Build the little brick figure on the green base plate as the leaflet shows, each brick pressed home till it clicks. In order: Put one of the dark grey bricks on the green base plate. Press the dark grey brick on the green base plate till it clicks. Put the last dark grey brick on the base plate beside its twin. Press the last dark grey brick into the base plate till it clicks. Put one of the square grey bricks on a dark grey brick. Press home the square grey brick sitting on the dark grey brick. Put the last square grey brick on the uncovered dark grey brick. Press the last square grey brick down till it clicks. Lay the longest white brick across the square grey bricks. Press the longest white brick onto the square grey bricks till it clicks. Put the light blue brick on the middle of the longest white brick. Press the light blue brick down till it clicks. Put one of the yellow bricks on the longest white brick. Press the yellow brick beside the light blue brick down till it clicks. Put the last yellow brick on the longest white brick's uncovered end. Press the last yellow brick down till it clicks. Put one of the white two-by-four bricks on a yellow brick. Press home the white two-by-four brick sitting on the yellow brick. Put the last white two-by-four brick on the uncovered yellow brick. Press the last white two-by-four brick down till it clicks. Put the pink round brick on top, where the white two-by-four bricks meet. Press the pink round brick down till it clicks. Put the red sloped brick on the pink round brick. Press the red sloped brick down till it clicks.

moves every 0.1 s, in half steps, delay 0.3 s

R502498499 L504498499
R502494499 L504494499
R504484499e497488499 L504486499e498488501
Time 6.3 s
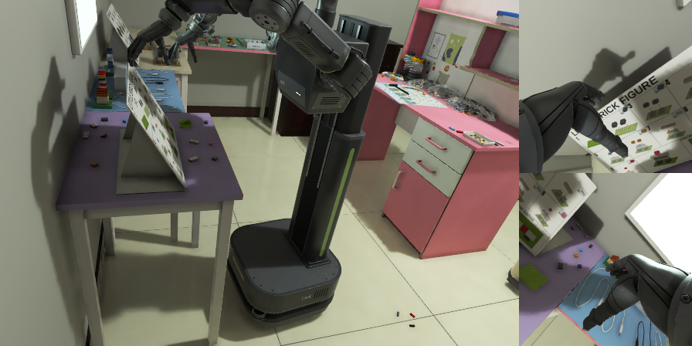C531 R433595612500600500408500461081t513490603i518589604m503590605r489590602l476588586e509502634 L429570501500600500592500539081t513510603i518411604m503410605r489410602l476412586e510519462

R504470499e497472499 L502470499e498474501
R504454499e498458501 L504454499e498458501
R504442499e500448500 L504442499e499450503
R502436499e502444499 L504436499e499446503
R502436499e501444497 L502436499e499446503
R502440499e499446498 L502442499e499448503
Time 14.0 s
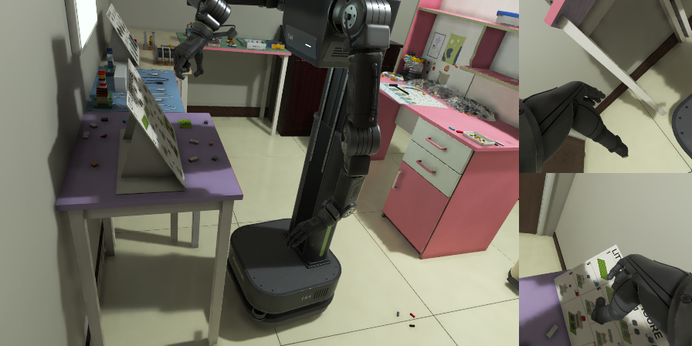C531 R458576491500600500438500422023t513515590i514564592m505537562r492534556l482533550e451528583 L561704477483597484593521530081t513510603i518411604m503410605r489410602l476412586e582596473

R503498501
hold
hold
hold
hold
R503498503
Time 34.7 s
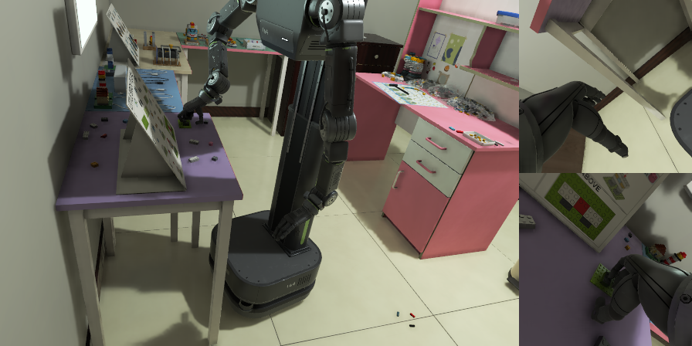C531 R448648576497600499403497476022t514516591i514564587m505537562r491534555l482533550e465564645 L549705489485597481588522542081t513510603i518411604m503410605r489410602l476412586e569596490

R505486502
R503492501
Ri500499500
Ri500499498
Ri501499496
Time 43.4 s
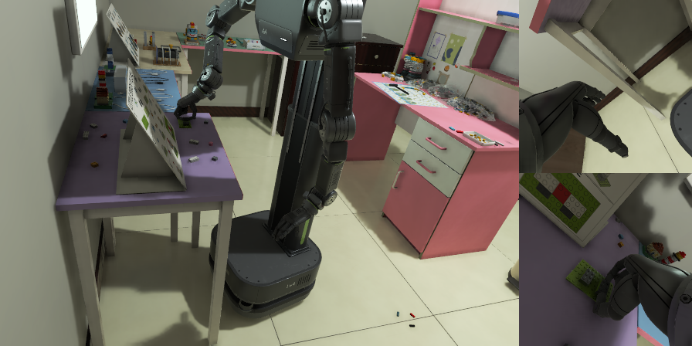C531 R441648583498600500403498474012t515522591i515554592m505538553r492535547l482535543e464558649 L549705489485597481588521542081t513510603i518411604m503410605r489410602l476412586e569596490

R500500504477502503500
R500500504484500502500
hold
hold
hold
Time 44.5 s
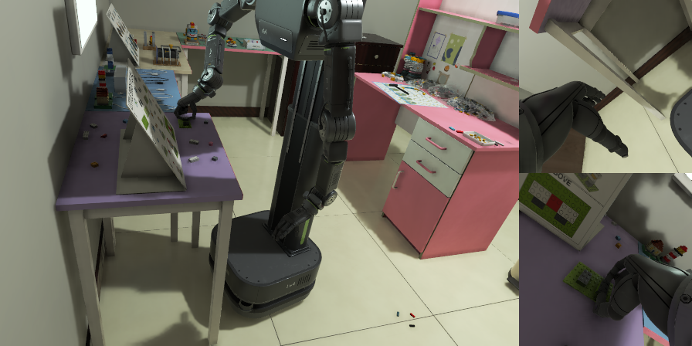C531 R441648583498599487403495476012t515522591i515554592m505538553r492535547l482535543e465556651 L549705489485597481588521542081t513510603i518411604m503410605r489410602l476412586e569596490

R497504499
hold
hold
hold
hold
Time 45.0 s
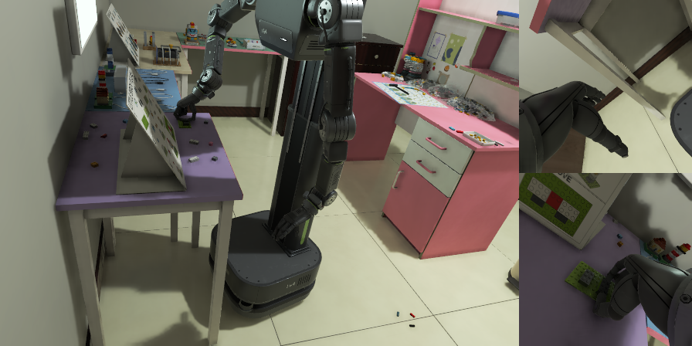C531 R441649583499599487403496477012t515522591i515554592m505538553r492535547l482535543e465557651 L549705489485597481588521542081t513510603i518411604m503410605r489410602l476412586e569596490

hold
R499504503
hold
R498504501
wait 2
R498500501
R498498501
R498498501499500498500
hold
R501502502
hold
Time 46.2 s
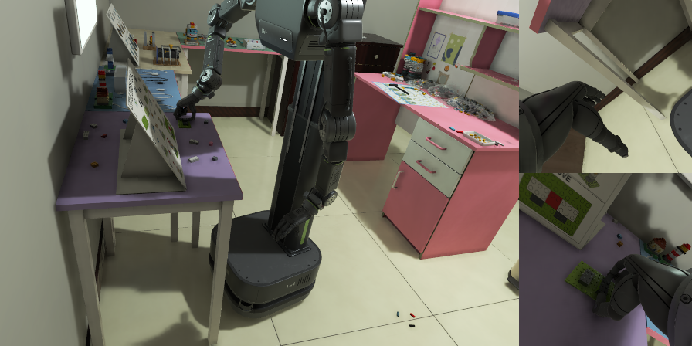C531 R441649583499599487403496476012t515522591i515554592m505538553r492535547l482535543e465557651 L549705489485597481588521542081t513510603i518411604m503410605r489410602l476412586e569596490

R502504499
R502504499
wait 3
R500504500
hold
hold
R501504497
hold
R502504499
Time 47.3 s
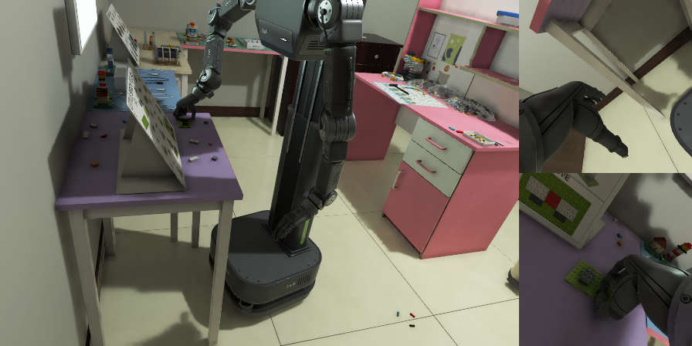C531 R441649583500599486403497476012t515522590i515554592m505538553r492535547l482535543e465557651 L549705489485597481588521542081t513510603i518411604m503410605r489410602l476412586e569596490

Re494500496
hold
hold
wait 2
R500500500
hold
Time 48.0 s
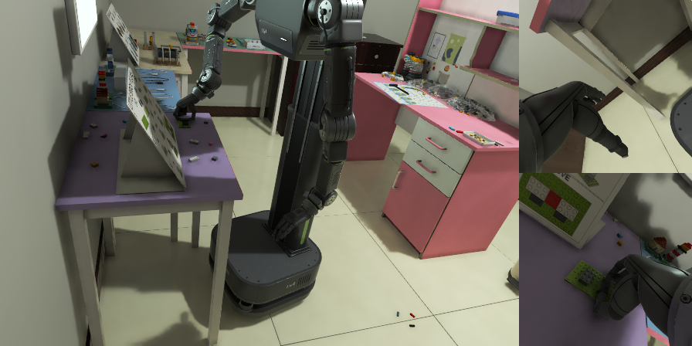C531 R441649583500599486403497476011t515523590i515555592m505538553r492535547l482535543e464556651 L549705489485597481588521542081t513510603i518411604m503410605r489410602l476412586e569596490

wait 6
Rt500503499i500495498r500501500
R502502499t500501500i500499500r500501500
Rt500499500i500501500r500499500
R502504499t500498500i500501500r500499500
Rt500497500i500502500
Rt500497501i500502500
Rt499492502i499508500m500499502r500500501l500500501
Rt499491502i499509500m500499505r500499503l500499503
Rt498490501i498508499l500499502
Ri499503499m500500505r500499506l501499504
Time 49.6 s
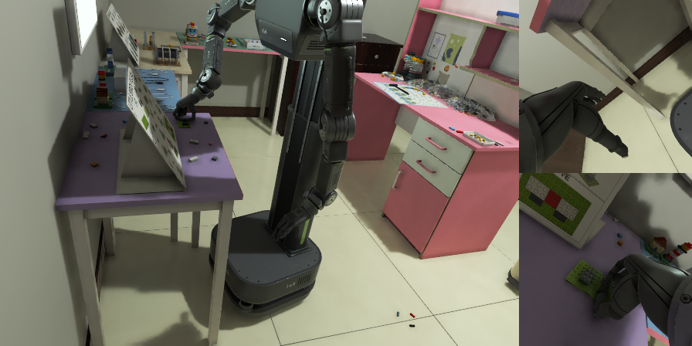C531 R441649583500599486403497476014t515521590i515557592m505538553r492535547l482535543e464556651 L549705489485597481588521542081t513510603i518411604m503410605r489410602l476412586e569596490

Ri500499500m500500505l500500503
Rt500502500i500498501
Rt501504500l500500501
R502498499i500498501r500500501l501499502
R502494499502500499500
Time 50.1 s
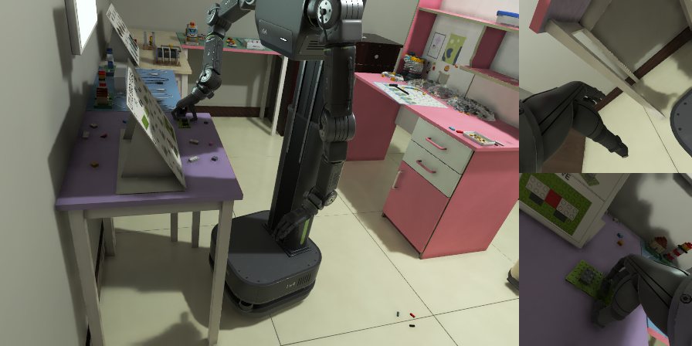C531 R441649583500599486403497476028t513511591i513565591m505537561r492533554l482533548e464556651 L549705489485597481588521542081t513510603i518411604m503410605r489410602l476412586e569596490

R504482499508500499500t500501500
R508472499513500499500
R524474501519500499500
R536486503522500500500
R531504503517500500500
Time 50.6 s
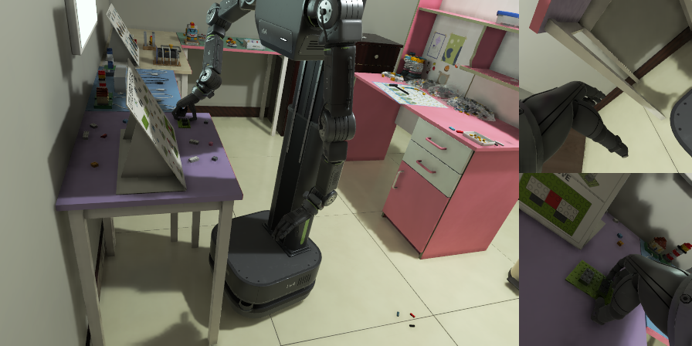C531 R441648583500599489403498477023t513515591i513563592m505537562r492533555l482533550e463555651 L549705489485597481588521542081t513510603i518411604m503410605r489410602l476412586e569596490

R518516501
R505524502
R501528504
R503532503i500501501
R505536502i499502503
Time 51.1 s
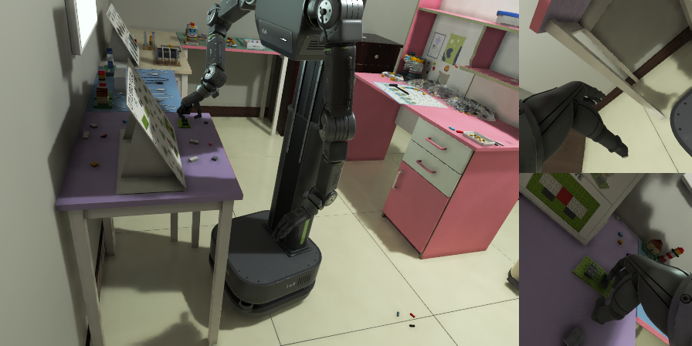C531 R446647584500600500403500476022t513515591i514563591m505537562r492533555l482533550e464557650 L549705489485597481588521542081t513510603i518411604m503410605r489410602l476412586e569596490

R506536504i499502505
Ri499502507
R508528503i498502509
R508520503
R508510503i498502511
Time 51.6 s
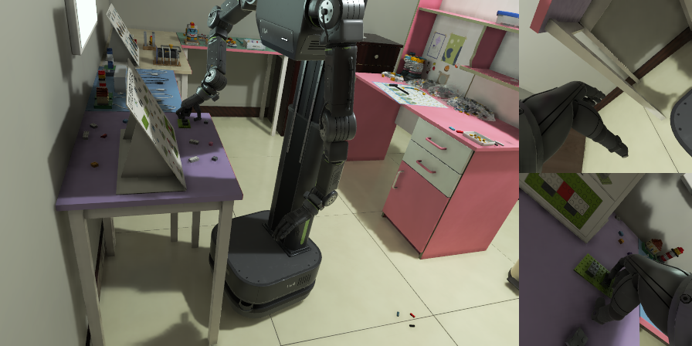C531 R445649584497600499403497477022t513515591i514563586m505537562r492533555l482533550e465559649 L549705489485597481588522542081t513510603i518411604m503410605r489410602l476412586e569596490

R507500501
R505490502
R505484502i499501507
R503488503
Ri500500501
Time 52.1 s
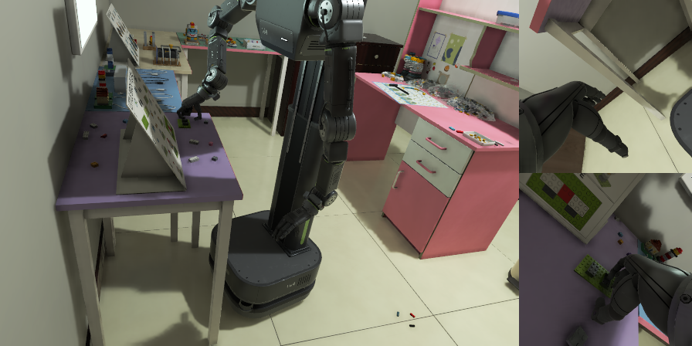C531 R446647584498600499403498477023t513515591i514563590m505537562r492533555l482533550e465558650 L549705489485597481588521542081t513510603i518411604m503410605r489410602l476412586e569596490

hold
Ri501499496
Ri501499496
Ri500499496
Rt500501499i500497498
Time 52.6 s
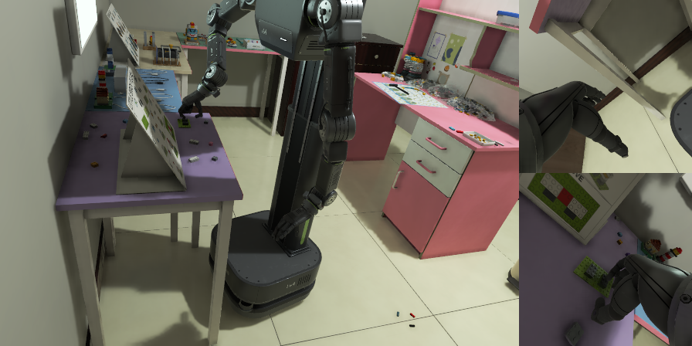C531 R446645584500600500403500476023t513515591i513564596m505537562r492533555l482533550e464556651 L549705489485597481588521542081t513510603i518411604m503410605r489410602l476412586e569596490

R502488499500488500500
R502474499500472500500t500508498i501491497m500500499r500500499l500500499
R504472500501460502500t500503500i500499500m500500501r500501500l500500501
R507478501500454500500t501507499i501494498m500500499r500500499l500500499
R510488503500454500500t500499501i499503501m500500501r500500501l500500501
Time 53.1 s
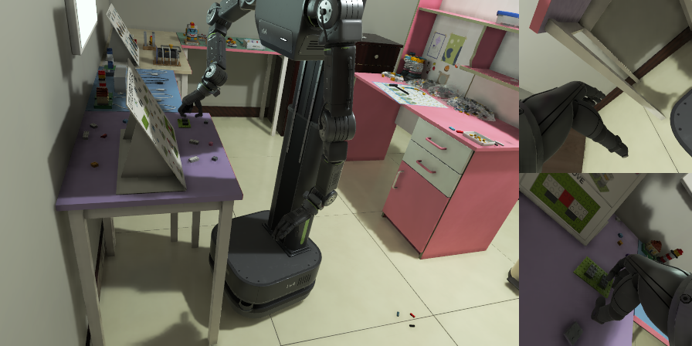C531 R447643584501600500404500470018t513517590i514559591m505537562r492533555l482533550e464554652 L549705489485597481588521542081t513510603i518411604m503410605r489410602l476412586e569596490

R512492502500454500500
R513496501500454500500t500497501
R513498501500452500500
R513498501500452500500
R513498501500452500500
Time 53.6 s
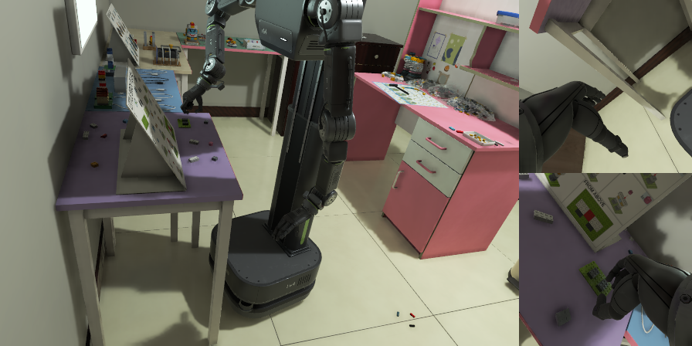C531 R448640585500600500420500440016t514520590i514559591m505537562r492534556l482533550e462546654 L549705489485597481588521542081t513510603i518411604m503410605r489410602l476412586e569596490

R515498500498454501500
R517496500498454501500
R527496504499454498500
R537496507500452500500
R542498507500452500500
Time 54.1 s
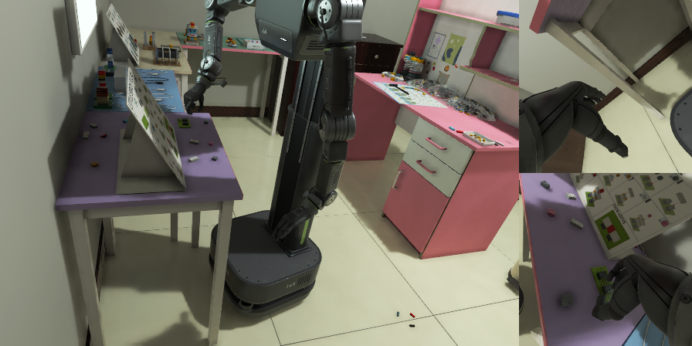C531 R451640585499600500445500416017t514519591i514560591m505537563r492534556l482533550e461542656 L549705489485597481588521542081t513510603i518411604m503410605r489410602l476412586e569596490

R539502506500454500500
R528514506500454500500
R517526504499454498500
R507526501499466498500
hold
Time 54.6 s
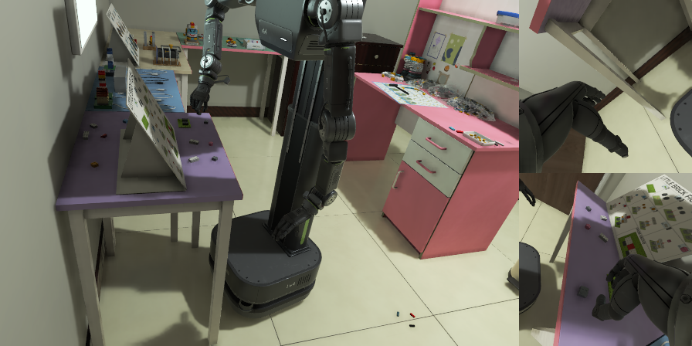C531 R459640586499600500477500403017t514519591i514560591m505537563r492534556l482533550e461539656 L549705489485597481588521542081t513510603i518411604m503410605r489410602l476412586e569596490

R502506499500494500500
hold
hold
hold
R508510499
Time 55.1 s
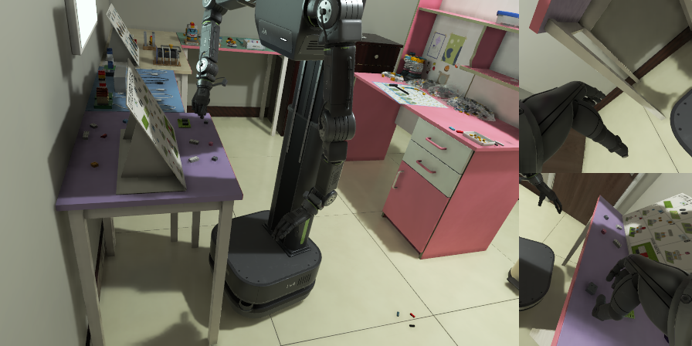C531 R459644587500600499492499400017t514519591i514560591m505537563r492534556l482533550e459541654 L549705489485597481588521542081t513510603i518411604m503410605r489410602l476412586e569596490

R514520498498502501500
R516528498
R514526497
R508524499
R506518498
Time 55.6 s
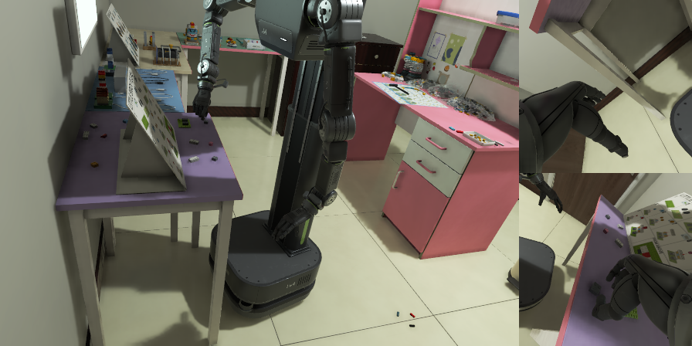C531 R461647586500600499492499400017t514519591i514560591m505537563r492534556l482533550e461544655 L549705489485597481588521542081t513510603i518411604m503410605r489410602l476412586e569596490

R502512499
hold
hold
hold
Rt500503500i500498500
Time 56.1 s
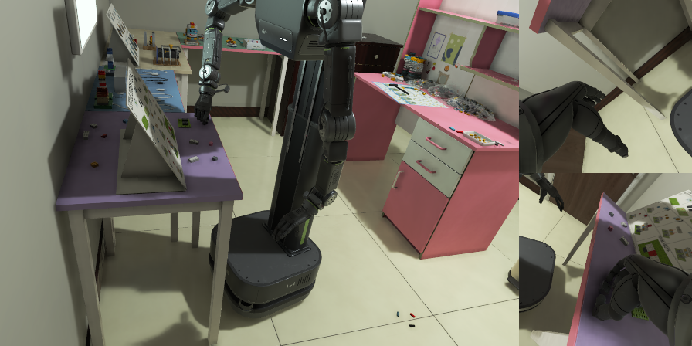C531 R462650586500600499492499400017t514519591i514560591m505537563r492534556l482533550e462547654 L549705489485597481588521542081t513510603i518411604m503410605r489410602l476412586e569596490

Rt501505500i501495500
hold
Ri500495500
Rt500502500i500495500
Ri500495500
Rt500502500i501495500
Rt500503500i501495500
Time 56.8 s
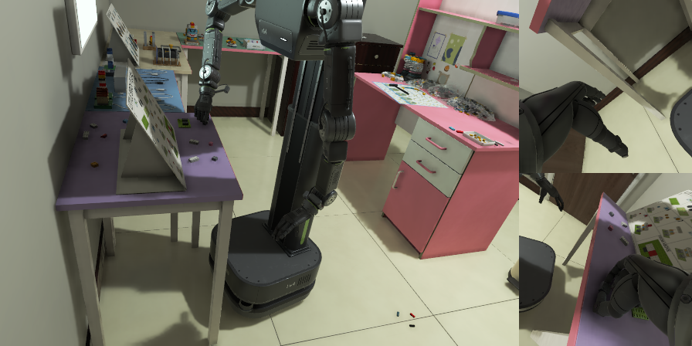C531 R462650586500600499492499400009t515524591i515553591m505537563r492534556l482533550e462547654 L549705489485597481588521542081t513510603i518411604m503410605r489410602l476412586e569596490

Rt500500499i500499499r500500499l500500499
Rt500503498i500497498m500500498r500500498l500500498
Rt500504497i500496497m500500497r500500497l501500498
R502494499t501505498i501495498l501500498
R501486497500502500500m500500497r500500498l501500498
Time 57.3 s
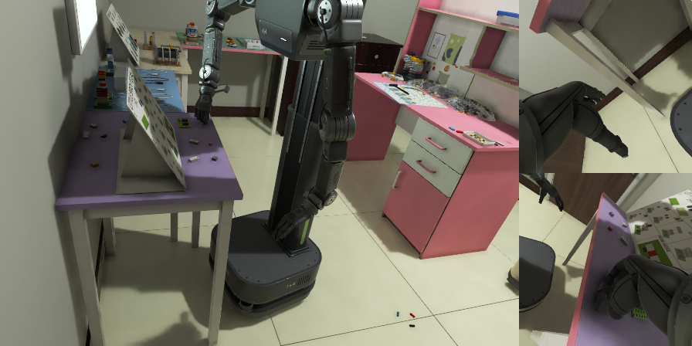C531 R462650586500600499492499400007t514525590i515550591m505537562r492534555l482533550e462547654 L549705489485597481588521542081t513510603i518411604m503410605r489410602l476412586e569596490

R494470491501508502500r500500498
R484460483499514503500m500500497r500500498l500500498e491476504
R472460462487516505500r500500498l500500498e500490504
R464468443474512506500
R459478447469496504500m500500498r500500498l500501498
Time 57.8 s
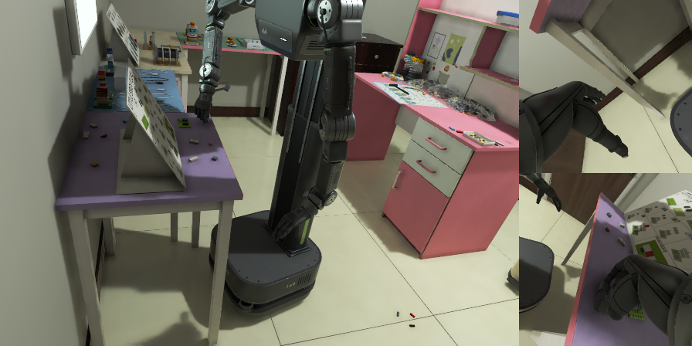C531 R461646585499600499488499401006t515525590i515550591m505537558r492534551l483533547e462545655 L549705489485597481588521542081t513510603i518411604m503410605r489410602l476412586e569596490

R458486465475480502500
R456494492481468501500
R457498505487464499500m500500498r499501499l500501499
R458498508493462499500e510528492
R456496503500462500500
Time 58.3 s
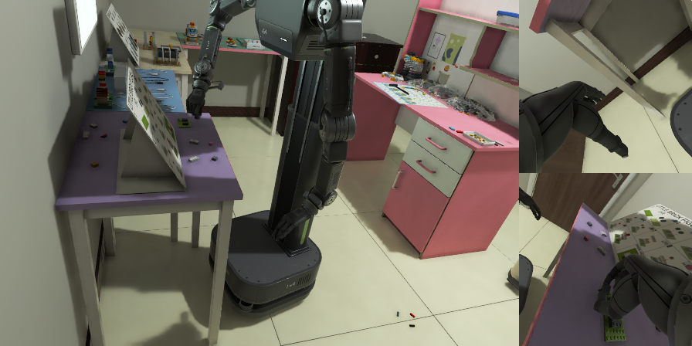C531 R453642576498598481493481402006t515526590i515550591m505537555r492533549l482534544e467550656 L549705489485597481588521542081t513510603i518411604m503410605r489410602l476412586e569596490

R461496490514464503500m500501499r500501499l500501499
R467500481523470504500
R473514481526478505500
R481526486522486506500
R491524493515492505500
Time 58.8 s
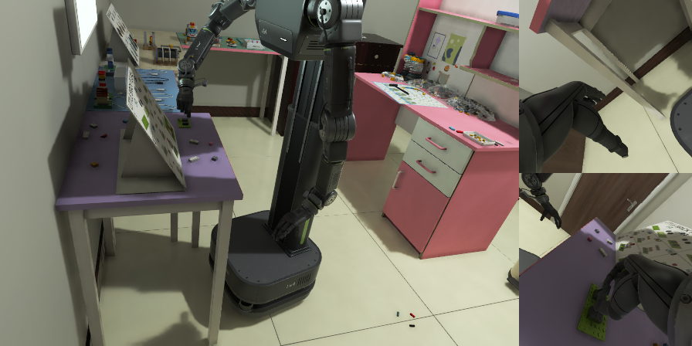C531 R444642576503599484519484403006t515526590i515550591m505538553r492535548l482535543e464554652 L549705489485597481588521542081t513510603i518411604m503410605r489410602l476412586e569596490

Rr500501499
hold
R502500499500500500500
hold
hold
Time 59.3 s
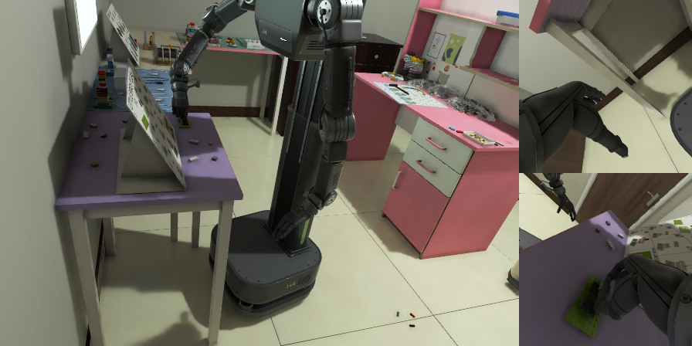C531 R441645574501600495526495404006t515526590i515550591m505538553r492536547l482535543e460556648 L549705489485597481588521542081t513510603i518411604m503410605r489410602l476412586e569596490

hold
R504502500500502500500
R507506501
R506506500501502502500
R504506499
R500504496
R500504496
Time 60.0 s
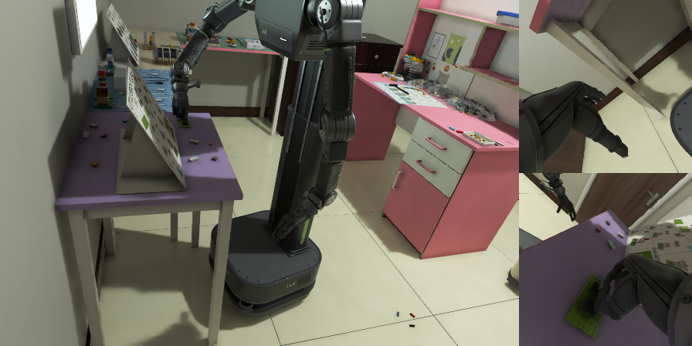C531 R442646574501600494525494403006t515526590i515550591m505538553r492536547l482535543e461557648 L549705489485597481588521542081t513510603i518411604m503410605r489410602l476412586e569596490

hold
hold
hold
hold
R500502500
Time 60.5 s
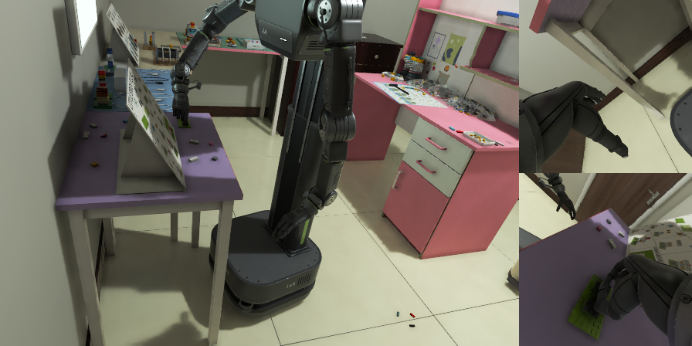C531 R442647574500600495525495403006t515526590i515550591m505538553r492536547l482535543e461557648 L549705489485597481588521542081t513510603i518411604m503410605r489410602l476412586e569596490

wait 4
R502498499
R500496500
hold
hold
R500500500
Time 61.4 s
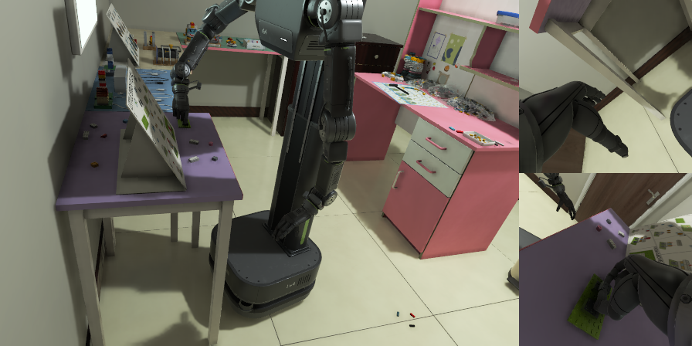C531 R442647574500600495525495403006t515526590i515550591m505538553r492536547l482535543e461557648 L549705489485597481588521542081t513510603i518411604m503410605r489410602l476412586e569596490

R500502500
hold
R502504499
hold
hold
R500502500
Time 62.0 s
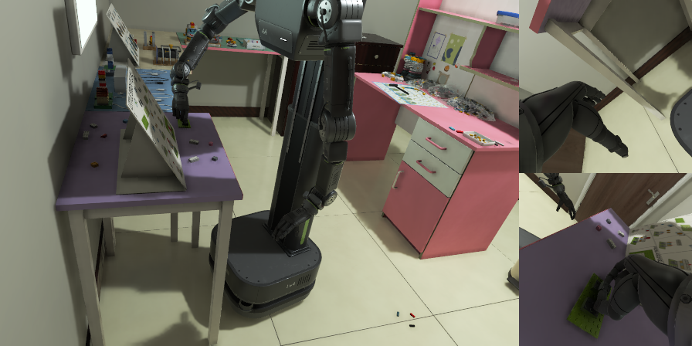C531 R442647574500600495525495403006t515526590i515550591m505538553r492536547l482535543e461558648 L549705489485597481588521542081t513510603i518411604m503410605r489410602l476412586e569596490

R499502498
R501502497
hold
Rt500503500
R503502501
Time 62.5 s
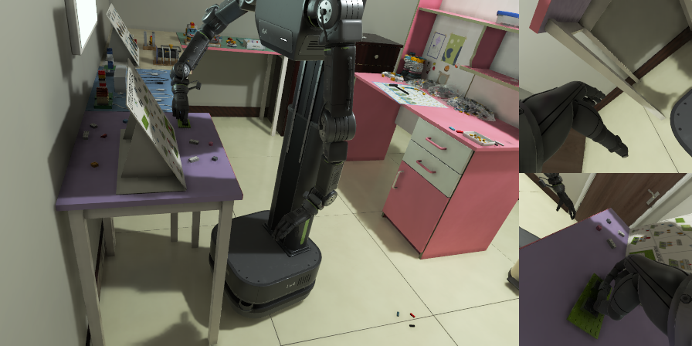C531 R442647574500600495525495403006t515526590i515550591m505538553r492536547l482535543e461558647 L549705489485597481588521542081t513510603i518411604m503410605r489410602l476412586e569596490

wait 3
R500500500
hold
hold
R502500499
hold
hold
R500500500
hold
Rt500503499i501496498
Rt500501500i500499500
R502502499t500499500i500501500
Rt500498500
Rt500497500i500502500
Rt500497500i500503500
Rt499494501i499508500m500499502r500500501l500500501
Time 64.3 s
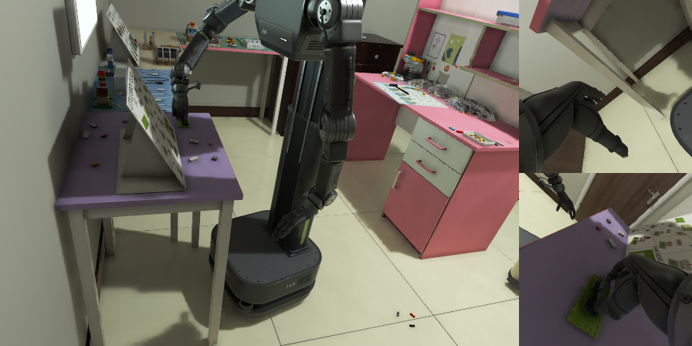C531 R442647574500600495525495403007t515525590i515551592m505538553r492536547l482535543e461558647 L549705489485597481588521542081t513510603i518411604m503410605r489410602l476412586e569596490

Rt499493501m500499505r500499503l500499503
Rt498494500r500498506l501497504
R501500502498500501500m500500505r500500504l500499503
Rm500500505r500500502
Rr500500502l500500501
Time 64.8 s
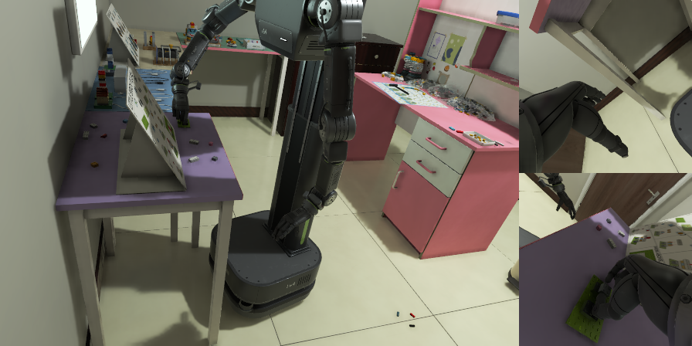C531 R442647574500600495525495403017t514518591i514558591m505537556r492535549l482535544e461558647 L549705489485597481588521542081t513510603i518411604m503410605r489410602l476412586e569596490

R502500499l500500501
R502498499t500500501m500500501l500500501
R502492499t500501501r500500502l500500501
R502478499503500501500l501499503
R500468504504500500500t501503500
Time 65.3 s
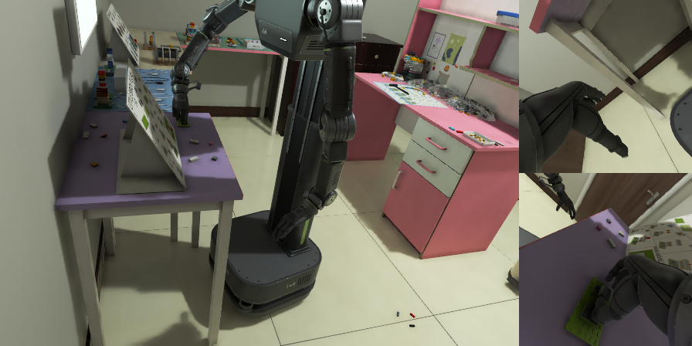C531 R442647574500600494525494403020t513516590i514559591m505537562r492534553l482533548e461558648 L549705489485597481588521542081t513510603i518411604m503410605r489410602l476412586e569596490

R496472521509500501500l500500501
R493486535509500501500
R493504531
R496516517
R500522504502500499500
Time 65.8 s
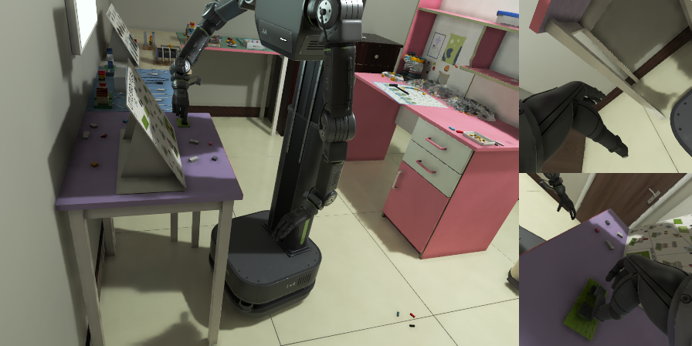C531 R441643577500600498525498403017t514519591i514559591m505537562r492534555l482533550e460553650 L549705489485597481588521542081t513510603i518411604m503410605r489410602l476412586e569596490

R500522500
R498526501
R499528503i499502503
R498528505i498503505
Ri498504507
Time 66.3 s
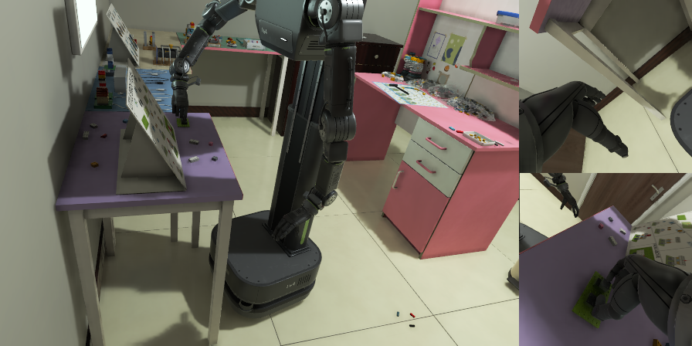C531 R440646579500600499525499403016t514519591i515557587m505537562r492534555l482533550e460554649 L549705489485597481588521542081t513510603i518411604m503410605r489410602l476412586e569596490

R497520510i498504508
R497514510i498505509
R500504511i498506510
R499496509i497507511
R501486508i497507510
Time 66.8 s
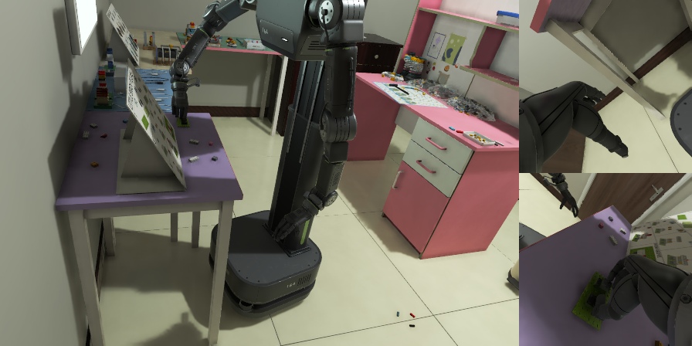C531 R440646578500600499525499403015t514519591i515557586m505537562r492534555l482533550e460555649 L549705489485597481588521542081t513510603i518411604m503410605r489410602l476412586e569596490

R500482506
R499486503
hold
Ri500501499
Ri501497496
